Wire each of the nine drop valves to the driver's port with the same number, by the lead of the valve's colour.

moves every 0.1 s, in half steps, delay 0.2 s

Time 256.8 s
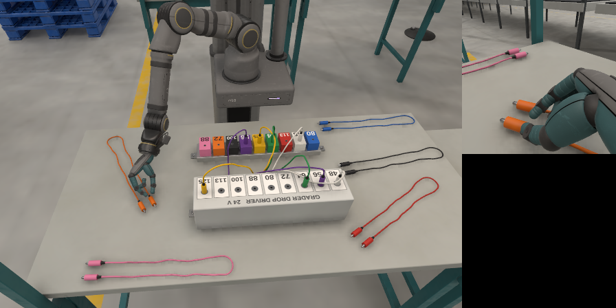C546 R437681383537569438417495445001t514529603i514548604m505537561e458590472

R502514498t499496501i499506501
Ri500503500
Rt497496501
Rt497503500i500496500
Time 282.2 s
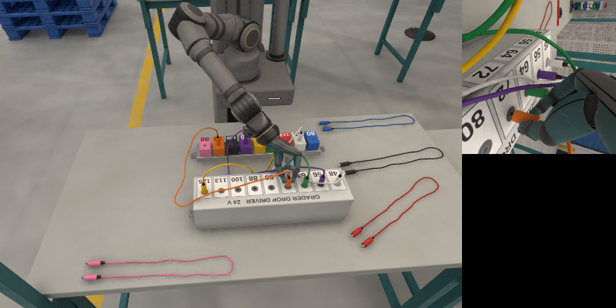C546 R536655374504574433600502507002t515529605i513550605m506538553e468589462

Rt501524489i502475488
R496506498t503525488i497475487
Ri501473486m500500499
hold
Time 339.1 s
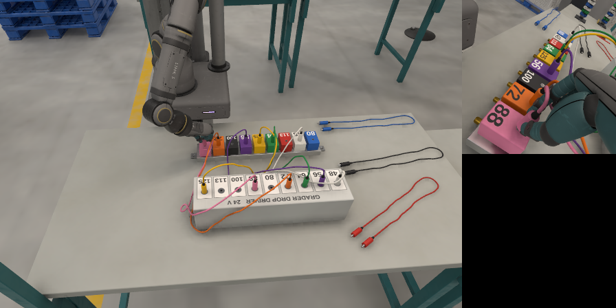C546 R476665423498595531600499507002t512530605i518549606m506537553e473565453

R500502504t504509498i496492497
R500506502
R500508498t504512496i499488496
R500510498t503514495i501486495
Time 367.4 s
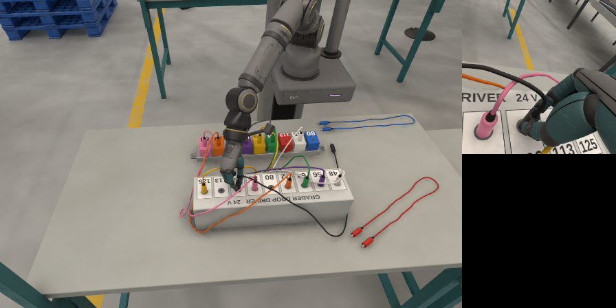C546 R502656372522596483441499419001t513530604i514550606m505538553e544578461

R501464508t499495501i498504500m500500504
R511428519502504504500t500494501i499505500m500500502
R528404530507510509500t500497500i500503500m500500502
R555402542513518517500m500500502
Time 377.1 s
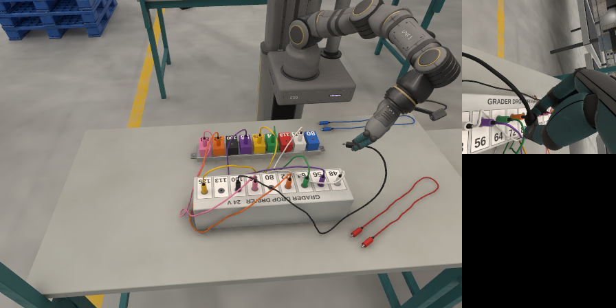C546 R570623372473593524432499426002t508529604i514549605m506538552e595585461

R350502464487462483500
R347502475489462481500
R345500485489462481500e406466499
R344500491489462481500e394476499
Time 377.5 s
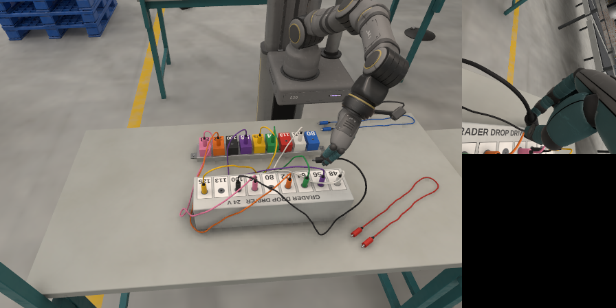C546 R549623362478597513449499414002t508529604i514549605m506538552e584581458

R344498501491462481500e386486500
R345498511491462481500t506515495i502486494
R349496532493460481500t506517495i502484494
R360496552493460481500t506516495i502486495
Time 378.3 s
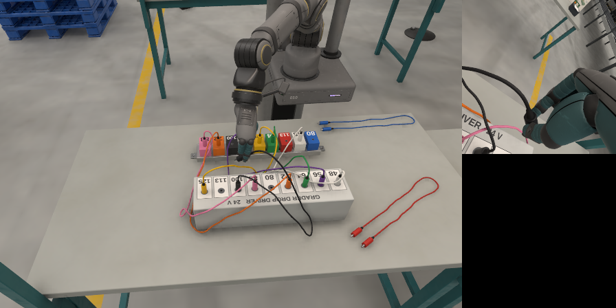C546 R504624372498600500489500401003t511529604i514550606m506538552e548573464

R494498650499460480500t501511497i501488496
R500500650501460480500t501513496i502486495
R499502652503460480500t502515495i503485495
R500510650505460480500t502516494i503483493
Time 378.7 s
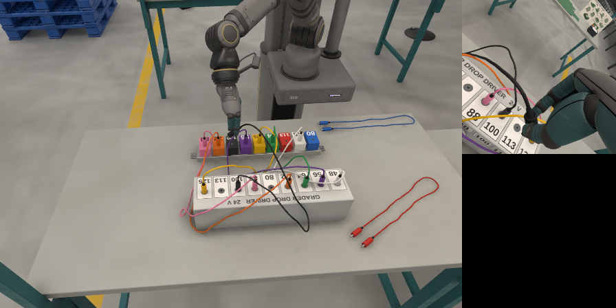C546 R501623391507600499507499400003t511529604i513550605m506538552e544566474

R500532640507460480500t502518493i502482492
R499560628507462480500i501482493
R499594602509462481500t504517494
R499620576509462481500e450540470
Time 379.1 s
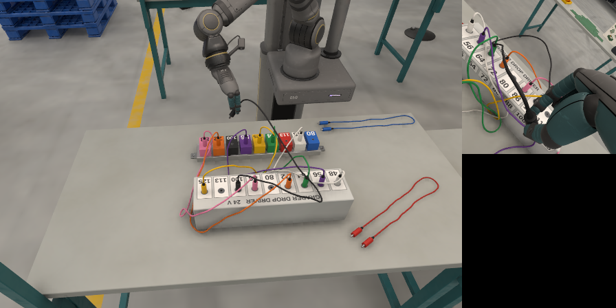C546 R501627416517598504530499405001t509530604i516549606m506538552e541560485

R498636552511460481500
R500642534511462483500t507511496i497489495
R500626522509470487500t507506498i496493497
R501602514t508507498i497491496
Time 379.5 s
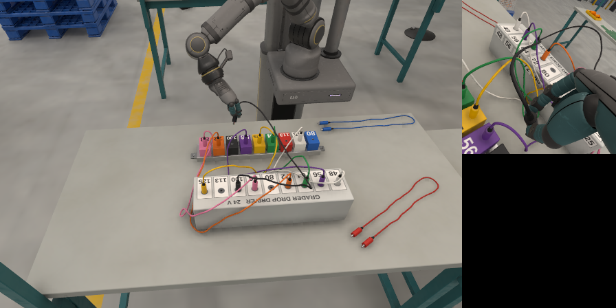C546 R501643426524596512546500411000t507531603i519548606m506538552e536564482

R502566506502490496500t506510497i500489496
Rt503510497i501490497
Rt501508498i501491497
hold
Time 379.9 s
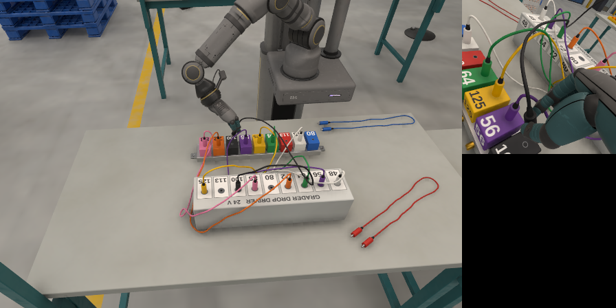C546 R501659429527594518556500417003t513529604i514550606m506538552e527575476

hold
hold
hold
hold
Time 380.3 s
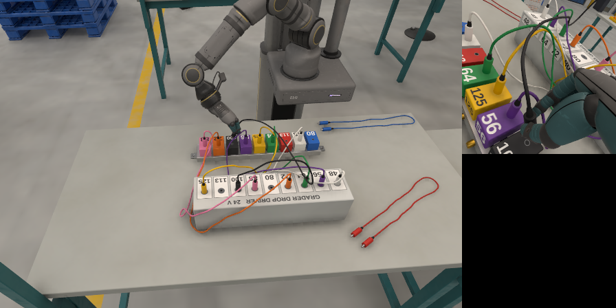C546 R501660429527595518556500417004t513528604i513550605m506538552e527575476

R502500500
hold
hold
hold
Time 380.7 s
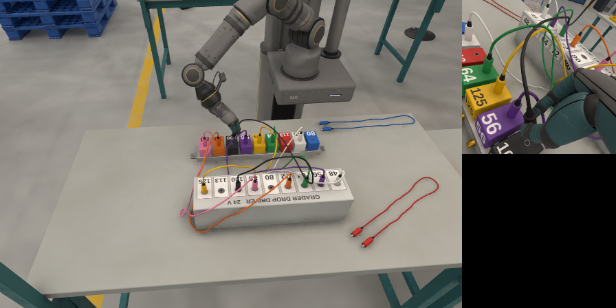C546 R501660429527595518556500417004t513528605i513550605m506538552e527575476

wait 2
R502504498
R502508496
R502514494502500498500
R502516494
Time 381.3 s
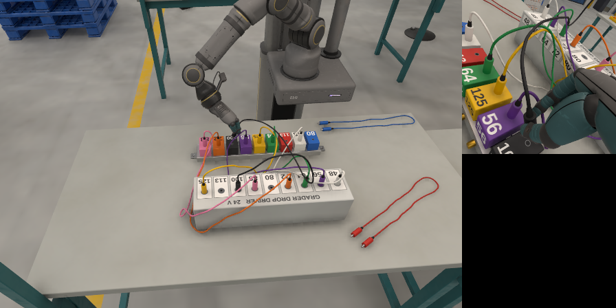C546 R502660429527595518556500417004t513528605i513550605m506538552e527575476

R502522496
R502526498
R500524500
R500518500
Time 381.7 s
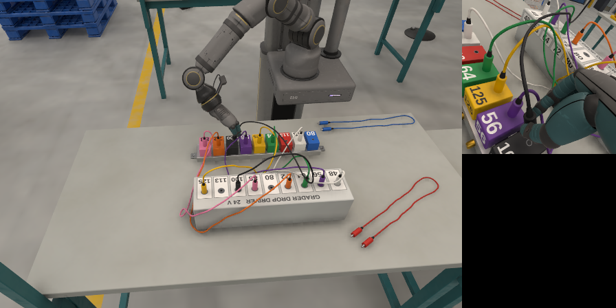C546 R502663428528594519556500417004t513528605i513550605m506538552e526577475

hold
hold
hold
R498502498500500502500
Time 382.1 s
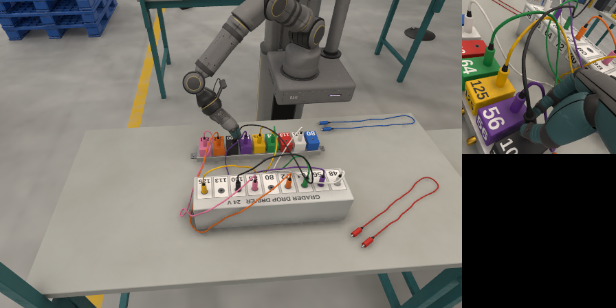C546 R502665428528594519556500417004t513528605i513550605m506538552e526578474

R496504496
R490502493498500504500
R485498491496500506500
R481496489495500508500t500510497i501490497
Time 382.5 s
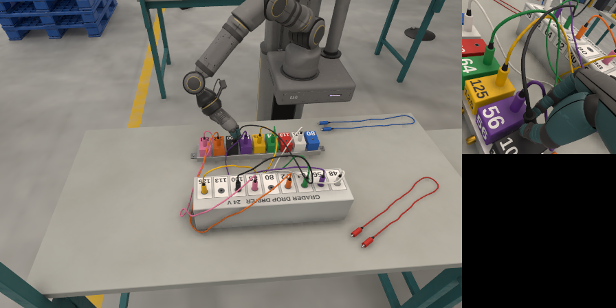C546 R502666428528594519556500417004t513528605i513549605m506538552e526578474

R479498489495500508500t501512496i502489496
R481500489t501514496i502487496
R485500491498500504500t501515495i503485494
Rt501517494i503484493
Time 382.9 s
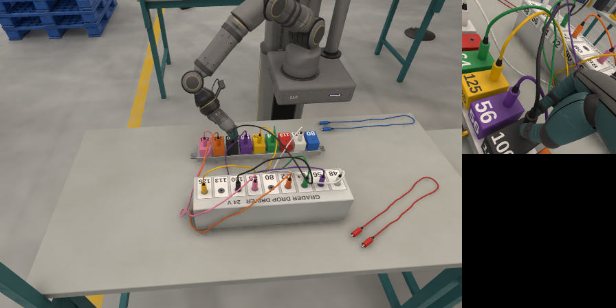C546 R499665426524596516556500417003t514528604i514549605m506538552e525579474

R498500498t501518493i503481492
R504500502
R508498505t501513496i500487495
R508498505t501515495i503485494
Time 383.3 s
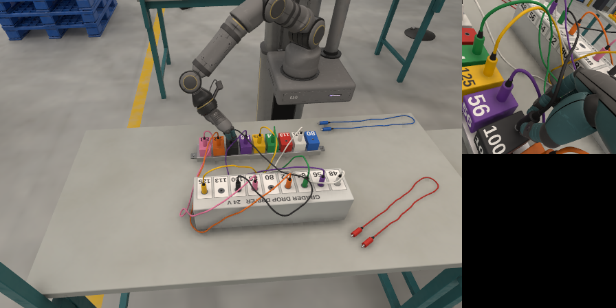C546 R497665426523596516556500417002t513529604i514549605m506538552e525579474

R508500505t501509497i502490497
R504504502i501491497
R502506500
R500508498
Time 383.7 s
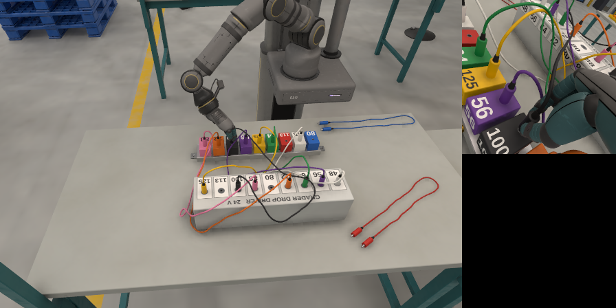C546 R498665426523596516556500417003t513528604i514549606m506538552e525578474

R498508498t501511497i502489496
Rt501512496i502487495
R498508500t501514496i503486495
Rt501516495i503484494
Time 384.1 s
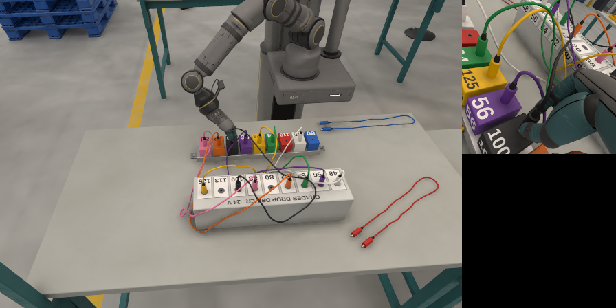C546 R499665426523596516556500417003t514528604i513549605m506538552e525578474

Rt501517494i503483493
Rt501518493i502482492
hold
Ri499482492
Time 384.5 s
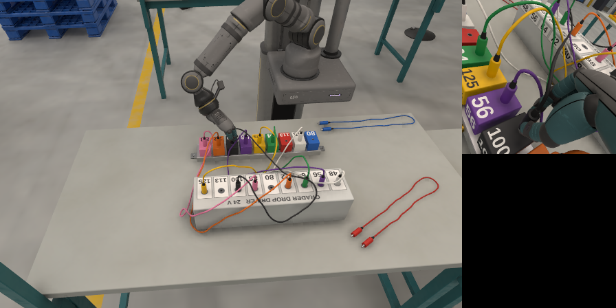C546 R498666426523596516556500417002t514529604i516549606m506538552e525578474

hold
Ri493485494
hold
hold
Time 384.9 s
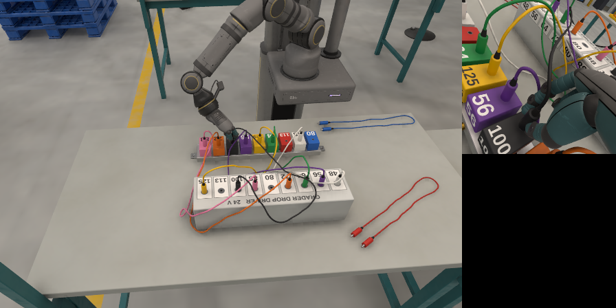C546 R498666426523596516556500417000t509533603i524546605m506538552e525579474

Ri498481492
hold
hold
hold
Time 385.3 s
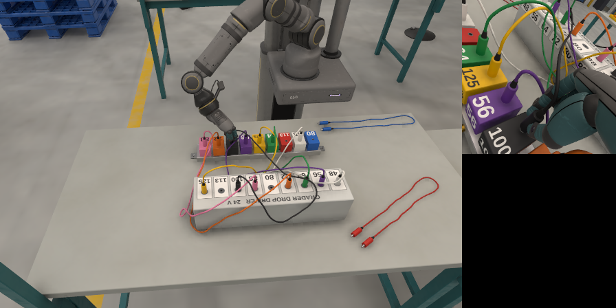C546 R498666426523596516556500417000t508532603i519549606m506538552e525579474

hold
Rt507515495
Rt506512496i495485493m500500501
Rt506503499i494494496m500499505
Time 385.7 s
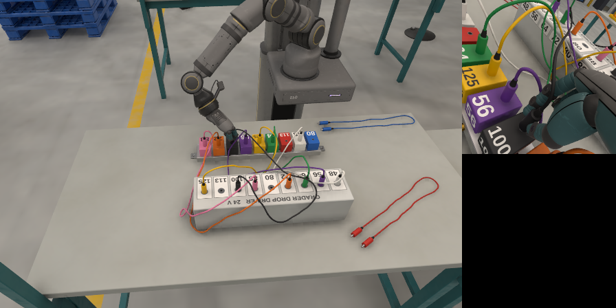C546 R498666426523596516556500417000t508532603i521547606m506538552e525579474

Rt506493501i495504499m500500507
Rt506492501i498508500m499499509
Rt505493501i498508500
R500498500t502496501i498507500
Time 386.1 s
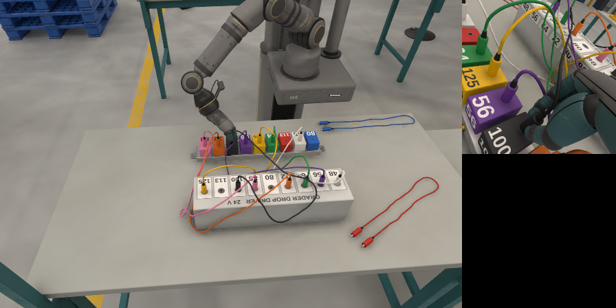C546 R498666426523596516556500417005t510527604i514550605m506537558e525579474

Ri498505500m500500501
hold
Rt500501500
Ri499500500
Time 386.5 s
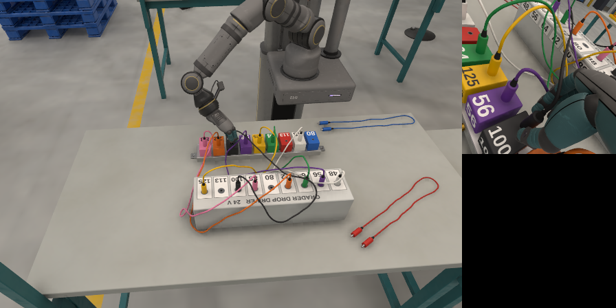C546 R498666426523596516556500417013t513522605i513558605m505537563e525579474

hold
Ri500499500
Rt499500500i500499500
Ri500498500
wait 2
R500500498i500499500
R500500494504500504500
R499500490508498507500t500501500i500499500
R499500490510498507500t501506499i501495499m500500499
Rt500502500i500498500m500501500
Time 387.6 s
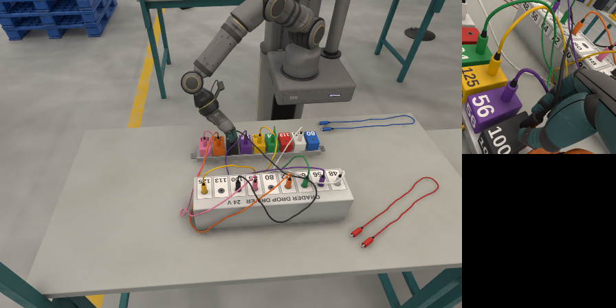C546 R498666426522596516556501417012t513522605i512556605m505536563e526578474

Rm500501500
Rm500500501
Ri500501500
Rt500503500i500497500
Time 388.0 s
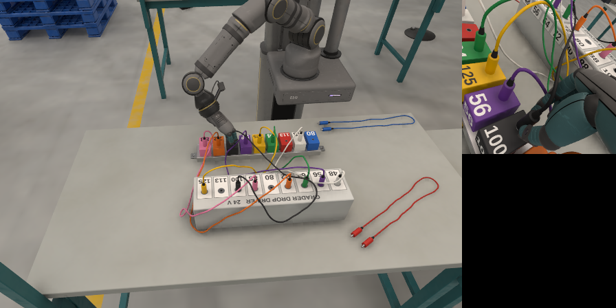C546 R498666425520596520557505418008t513525605i513554605m505537562e526579473

Rt500506500i501495500
hold
Ri501495500
Rt500506498i500495498m500500499
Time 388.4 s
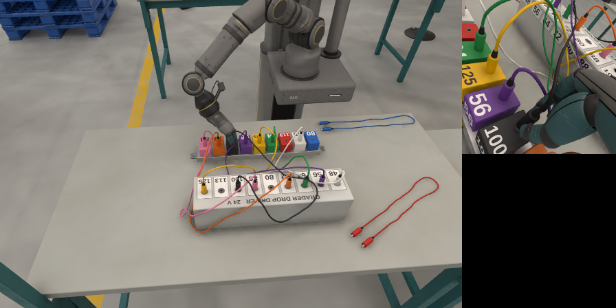C546 R498666425520596520557506418004t513528605i513551606m505537563e526579473

Rt501512496i502489496m500500497
Rt501518494i502484494
Ri503484494m500500497
Rm500500497
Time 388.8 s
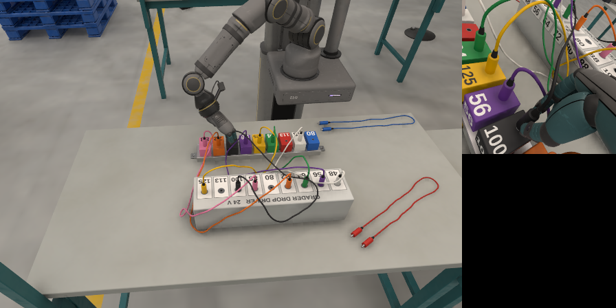C546 R498666425520596520557506418002t513529605i513550605m505537561e526579473

Rt501514495i502486495
Rt501510497i500490497m500500497
Rt501508498i500492498
Rm500500497
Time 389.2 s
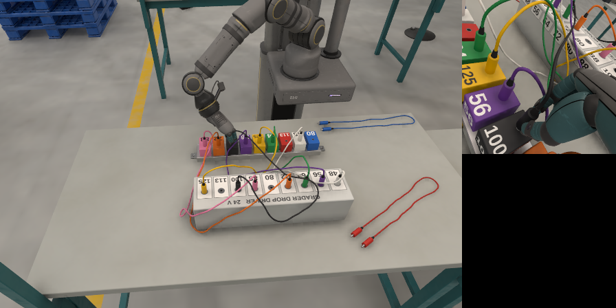C546 R498666425520596520557506418001t512530605i513550606m505537558e526579473

hold
Rt501509497i501491497
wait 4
R502502500
hold
hold
